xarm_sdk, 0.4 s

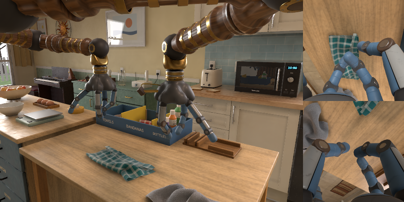R 534 -302 165, 0 0 -100, 100 -7 0, 30, tips 0 -25 179, 15 0 169, 0 25 179, -146 0 158. L 532 66 164, 0 0 -100, 79 61 0, 30, tips 0 25 179, 139 0 161, 0 -24 179, 13 0 153. Base. Camera -70 -678 437, 77 60 -23, 61 -79 0
right.set_servo_cartesian([534.1, -302.5, 164.8, 179.9, 0.0, 85.7])
right.set_gripper_position(130)
right.move_thumb(0.0, -24.7, 179.2)
right.move_index(14.6, -0.1, 169.1)
right.move_middle(-0.2, 24.8, 179.0)
right.move_ring(-145.9, -0.2, 157.6)
left.set_servo_cartesian([531.8, 66.0, 163.7, -179.9, -0.1, 127.4])
left.set_gripper_position(129)
left.move_thumb(0.0, 24.8, 179.1)
left.move_index(139.1, 0.1, 161.0)
left.move_middle(0.4, -24.4, 179.3)
left.move_ring(13.1, -0.2, 153.1)
base.move(0.0, 0.0, 0.0)

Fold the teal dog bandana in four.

right.set_servo_cartesian([523.7, -279.1, 150.0, 179.9, 0.0, 85.7])
right.set_gripper_position(131)
right.move_thumb(0.0, -24.8, 179.2)
right.move_index(-1.4, -0.1, 161.0)
right.move_middle(-0.2, 24.7, 179.0)
right.move_ring(-145.7, -0.2, 157.7)
left.set_servo_cartesian([523.5, 54.8, 148.7, -179.7, 0.1, 118.3])
left.move_thumb(0.0, 24.6, 179.0)
left.move_index(138.9, 0.1, 161.4)
left.move_middle(0.3, -24.6, 179.3)
left.move_ring(17.2, -0.2, 149.2)
base.move(0.0, 0.1, 0.0)
